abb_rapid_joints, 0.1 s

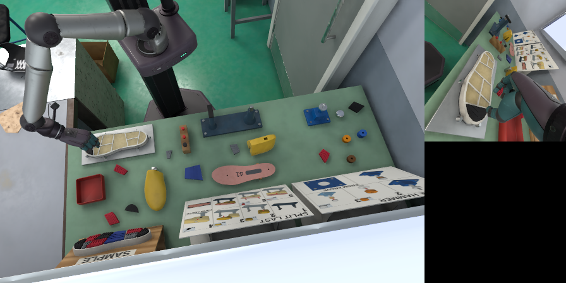R joints 86 58 6 78 31 74 -157, 231 -444 933, 21 -4 -98, 56 83 8, 23, tips 15 20 124, 15 73 125, 6 44 73, -10 40 65, -22 40 57. Torso joints 780. Base. Camera 878 -188 1999, -32 15 -93, 56 83 -6
MoveAbsJ [85.7,58.3,6.1,77.6,30.7,73.5,-157.5], vmax, fine, tool0;
g_MoveTo 22.8;
Set_thumb [15.0,20.5,124.0];
Set_index [15.1,72.8,125.3];
Set_middle [6.3,43.6,72.6];
Set_ring [-10.1,40.1,65.1];
Set_little [-21.9,40.3,56.6];
Set_torso [780.2];
Set_base [0.0,0.0,0.0];

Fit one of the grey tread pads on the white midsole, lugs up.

MoveAbsJ [83.7,54.8,6.6,86.3,38.6,67.7,-144.9], vmax, fine, tool0;
g_MoveTo 22.5;
Set_thumb [14.3,21.0,124.0];
Set_index [15.1,73.0,125.2];
Set_middle [6.3,43.8,74.0];
Set_ring [-10.2,40.3,65.9];
Set_little [-21.9,40.3,58.0];
Set_base [0.1,-0.1,0.0];
